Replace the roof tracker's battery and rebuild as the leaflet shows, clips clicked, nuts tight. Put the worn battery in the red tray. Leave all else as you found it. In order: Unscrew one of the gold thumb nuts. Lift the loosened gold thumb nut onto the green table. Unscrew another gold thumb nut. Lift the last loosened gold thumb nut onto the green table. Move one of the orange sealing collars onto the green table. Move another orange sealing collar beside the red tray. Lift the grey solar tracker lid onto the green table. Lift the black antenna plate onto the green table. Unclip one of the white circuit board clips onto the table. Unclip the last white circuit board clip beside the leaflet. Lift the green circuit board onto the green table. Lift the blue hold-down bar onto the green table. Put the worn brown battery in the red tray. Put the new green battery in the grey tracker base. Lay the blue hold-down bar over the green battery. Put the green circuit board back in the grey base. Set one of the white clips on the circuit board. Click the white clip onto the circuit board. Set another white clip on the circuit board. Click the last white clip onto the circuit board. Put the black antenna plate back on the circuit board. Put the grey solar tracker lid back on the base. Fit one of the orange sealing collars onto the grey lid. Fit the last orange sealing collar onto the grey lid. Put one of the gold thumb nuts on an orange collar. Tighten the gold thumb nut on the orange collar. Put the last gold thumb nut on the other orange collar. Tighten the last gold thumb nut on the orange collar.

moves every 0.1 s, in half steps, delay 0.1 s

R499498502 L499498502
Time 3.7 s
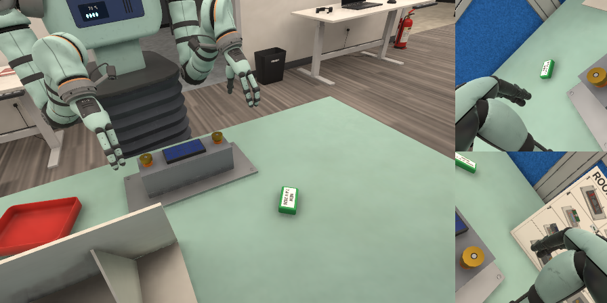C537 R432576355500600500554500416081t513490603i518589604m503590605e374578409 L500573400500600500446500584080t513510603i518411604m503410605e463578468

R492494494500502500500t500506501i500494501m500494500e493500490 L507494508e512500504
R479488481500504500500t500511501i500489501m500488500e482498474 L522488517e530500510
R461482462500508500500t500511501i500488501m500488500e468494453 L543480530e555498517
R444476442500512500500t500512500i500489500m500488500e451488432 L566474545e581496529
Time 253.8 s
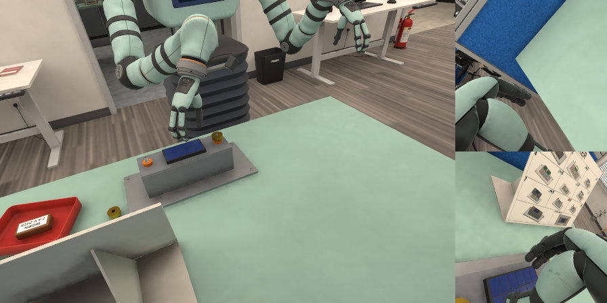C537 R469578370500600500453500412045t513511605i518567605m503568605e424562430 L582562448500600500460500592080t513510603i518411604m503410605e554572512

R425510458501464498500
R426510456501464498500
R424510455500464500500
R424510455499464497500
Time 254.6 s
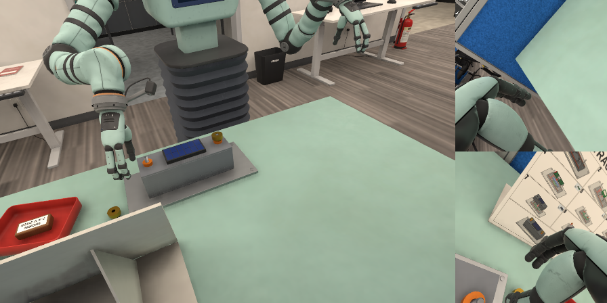C537 R436585350500600501508501400045t513511605i518567605m503568605e382548425 L582562448500600500460500592080t513510603i518411604m503410605e554572512

R443546467498466499500
R456552477498468499500
R473552486498474499500
R488542493498482499500
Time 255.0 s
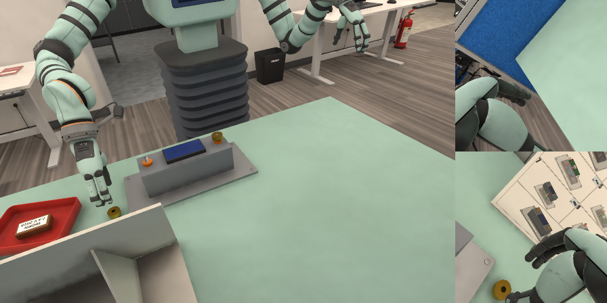C537 R425595343500600500532501405045t513511605i518567605m503568605e377545426 L582562448500600500460500592080t513510603i518411604m503410605e554572512

R496528500498488499500
R499514502500494500500
hold
hold
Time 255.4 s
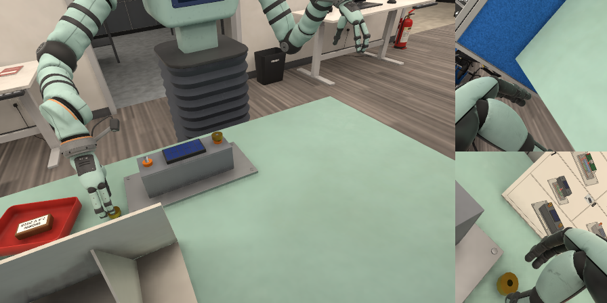C537 R424601343500600500540500408045t513511605i518567605m503568605e378546426 L582562448500600500460500592080t513510603i518411604m503410605e554572512

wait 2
R501496503
hold
R501496503
hold
R501496503
hold
R501504503t500502500i500499500
R500516504t500507500i500496500m500498500
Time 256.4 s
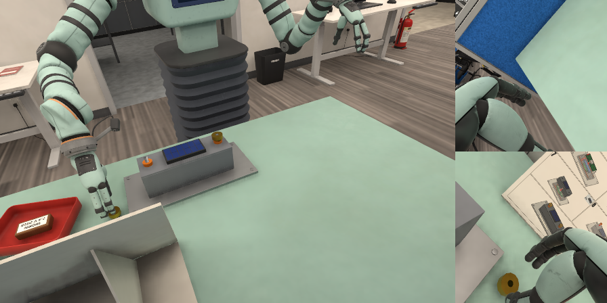C537 R425601343500600500540500408044t513511605i518567605m503568605e378546426 L582562448500600500460500592080t513510603i518411604m503410605e554572512

R500528504t500502500i500499500m500499500
R500536504t500505499i500496500m500497500
R501528503498498499500t500498500i500501500m500499500
R501512503
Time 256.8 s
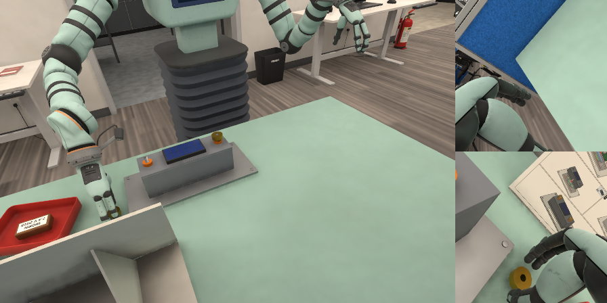C537 R424608343500600500540500408037t513516604i518564605m503566605e380549427 L582562448500600500460500592080t513510603i518411604m503410605e554572512

R499500502500500500500
hold
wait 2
Rt500503500i500497500m500498500
Rt500509500i500492500m500492500
